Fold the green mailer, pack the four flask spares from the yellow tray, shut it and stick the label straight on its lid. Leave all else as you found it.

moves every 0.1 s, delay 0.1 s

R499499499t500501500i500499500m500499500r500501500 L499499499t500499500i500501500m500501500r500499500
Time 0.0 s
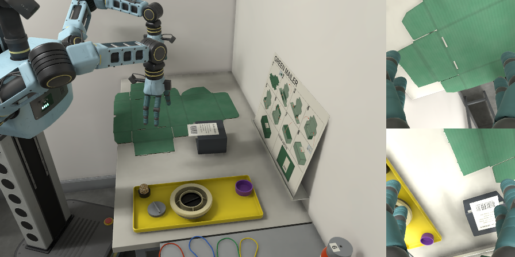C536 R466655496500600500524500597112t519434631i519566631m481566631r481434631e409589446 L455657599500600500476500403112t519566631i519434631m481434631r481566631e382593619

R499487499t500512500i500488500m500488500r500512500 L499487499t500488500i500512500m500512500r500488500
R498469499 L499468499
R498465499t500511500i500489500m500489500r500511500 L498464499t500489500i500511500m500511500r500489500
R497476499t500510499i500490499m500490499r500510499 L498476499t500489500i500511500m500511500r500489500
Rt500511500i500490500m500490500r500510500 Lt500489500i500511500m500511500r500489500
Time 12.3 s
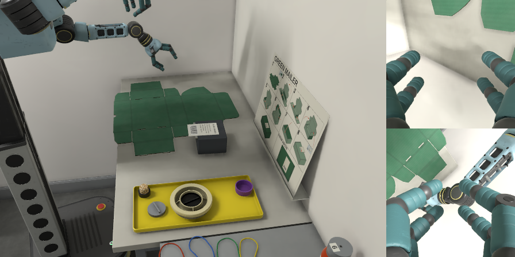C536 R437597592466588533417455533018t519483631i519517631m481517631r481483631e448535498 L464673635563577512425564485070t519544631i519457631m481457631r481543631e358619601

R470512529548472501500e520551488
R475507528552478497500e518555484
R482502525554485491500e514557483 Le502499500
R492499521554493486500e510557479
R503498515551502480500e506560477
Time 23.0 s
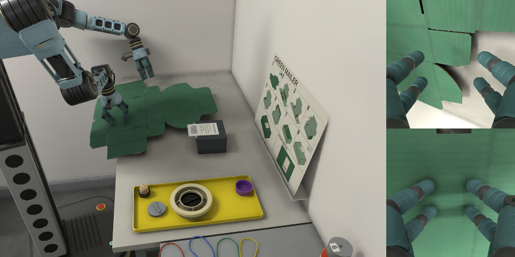C536 R414702554516599502403517485036t519474631i519526631m481526631r481474631e409624480 L440685621532587461499541591061t519539631i519462631m481462631r481538631e357608616

R500507498502500487500 L507515489492502499500
R501507499501500491500m500501501 L510520484489503498500
L509520483489504499500
L506508483492503499500
R503506498500500500500r500501501 L501493486495502500500
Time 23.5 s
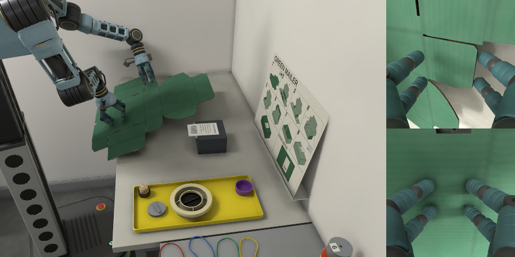C536 R413702554532595505406532485036t519473631i519526631m481525631r481473631e406624480 L442691616532581451503551586061t519539631i519462631m481462631r481538631e366610611

R504506498499500504500i500501501 L498482489498500502500
R504506499499500508500 L497479490500500505500
R505506499498500512500m500502501 L501481486504499509500
R505506499498500513500 L505484481506498512500
R505507498498500513500t500501500m500502501 L510490475508498514500
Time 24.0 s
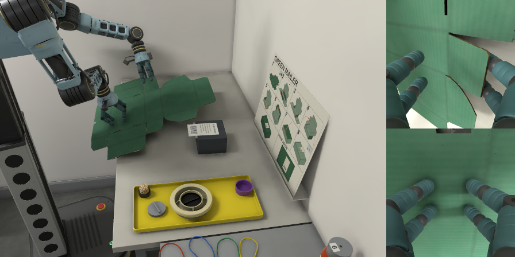C536 R413702554524597504404524485036t519473631i519526631m481525631r481473631e408624480 L442685610527581448501554584061t519539631i519462631m481462631r481540631e363610612

R505507498498500513500 L513495470508499514500
R505507498498500513500i500501501m500502501 L516503466508499514500r500498500
R504507498498500513500t499500501m500502501 L516509464508499514500
R503507498498500509500m500502501 L513511463508499510500
L509512463508500505500
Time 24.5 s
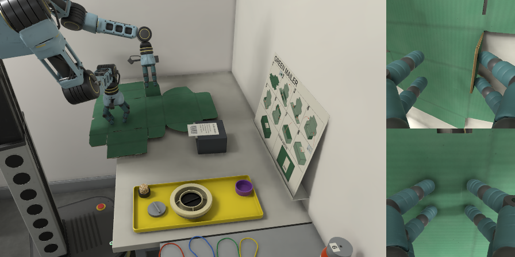C536 R414702554503600501401504484036t519474631i519527631m481526631r481474631e411623481 L447684598510591459488542590061t519539631i519462631m481462631r481540631e371609609

L505515465r500498501
L503520468
L503526473501500500500t500499501
Rt500498500i500499500r500499500 L503529480t500499500r500498500
Rm500501500r500498500 L502521488
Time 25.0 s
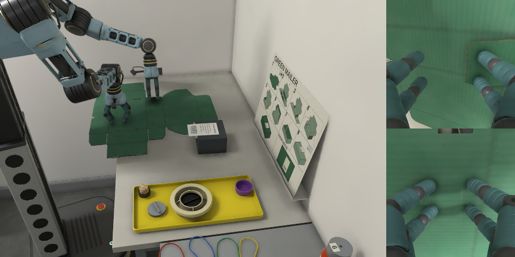C536 R415702554500600500401500485036t518475631i519527632m481527632r481475631e411623482 L450692583505594466486534593061t519539631i519462631m481462631r481539632e377612601

L501508496t500503500i500497500m500497500r500501500
Rm500501500 L498489504t500504500r500503500
L497473510t500505500r500504500
L497460519498500500500
Rt500498501 L496456524497500500500t500501500
